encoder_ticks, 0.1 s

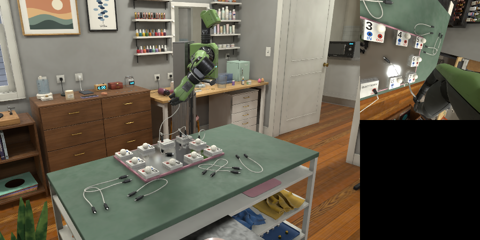R joints 44 79 27 -106 -5, 91 -770 1108, -73 43 -53, -16 -87 -47, 0, tips 13 37 124, 16 59 125, 7 44 65, -10 42 58. Torso joints 718. Base. Camera 551 -1989 1415, -32 90 -29, 94 33 -2
2550,2952,2351,843,1996,0,13,37,124,16,59,125,7,44,65,-10,42,58,718,0,0,2048

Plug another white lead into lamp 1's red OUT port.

2531,3003,2390,845,1935,0,15,41,123,17,53,123,7,44,66,-10,43,58,715,0,0,2048
